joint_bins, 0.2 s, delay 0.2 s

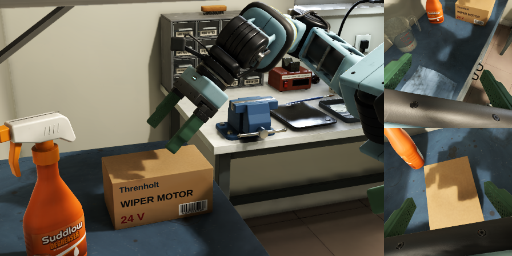R joints 95 110 -45 140 -102 64 50, 411 -446 150, 69 -11 -72, -16 -99 0, 110. L joints 110 30 -33 133 -93 86 10, 390 37 264, 32 -76 -56, -94 -19 -28, 110. Torso joints 336. Camera 746 273 480, -44 -81 -38, -88 48 0

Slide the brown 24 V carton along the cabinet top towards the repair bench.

128 128 128 128 128 128 128 255 128 128 128 128 128 128 128 255 128
